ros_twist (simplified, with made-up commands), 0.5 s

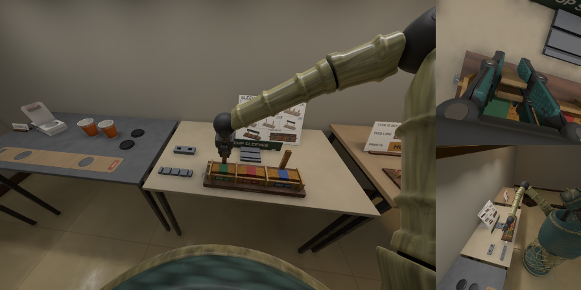R 669 22 930, 34 -1 -94, -3 -100 0, 23. Base. Camera 134 8 1444, 75 7 -66, 9 -100 0

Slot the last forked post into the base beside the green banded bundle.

twist: {linear: {x: 0.000, y: 0.000, z: 0.000}, angular: {x: 0.00, y: 0.01, z: 0.00}}
gripper: {position: 0.040}
cmd_vel: {linear: {x: 0.000, y: 0.000}, angular: {z: 0.000}}
